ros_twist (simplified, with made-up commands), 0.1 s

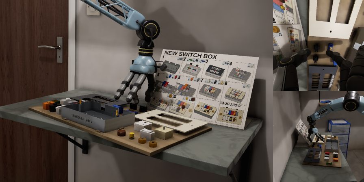R 825 -366 74, -5 1 -100, -98 18 5, 49, tips 0 -37 176, 30 124 157, 0 35 178, -30 124 157. Camera -355 -970 374, 86 46 -20, 48 -88 4

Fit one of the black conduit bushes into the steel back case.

twist: {linear: {x: 0.006, y: -0.005, z: -0.006}, angular: {x: 0.00, y: 0.00, z: 0.00}}
gripper: {position: 0.050}
thumb: {thumb_x: 0.000, thumb_y: 0.000, thumb_z: 0.000}
index: {index_x: 0.000, index_y: 0.000, index_z: 0.000}
middle: {middle_x: 0.000, middle_y: 0.000, middle_z: 0.000}
ring: {ring_x: 0.000, ring_y: 0.000, ring_z: 0.000}
